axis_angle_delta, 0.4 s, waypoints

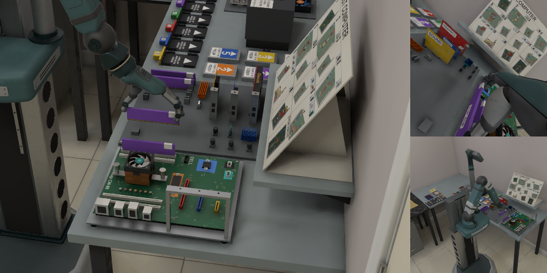R 52 475 108, -1 0 -100, 3 100 0, 96, tips 15 -23 117, 22 121 115, 4 111 120. Base. Camera 1342 803 1040, -79 -12 -60, -17 99 2

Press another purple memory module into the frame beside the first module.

position: -0.1 0.0 0.0; thumb: 0.0 1.0 0.4; index: -0.2 -1.9 0.7; middle: 0.0 0.0 0.0
base: 4.9 0.0 0.0
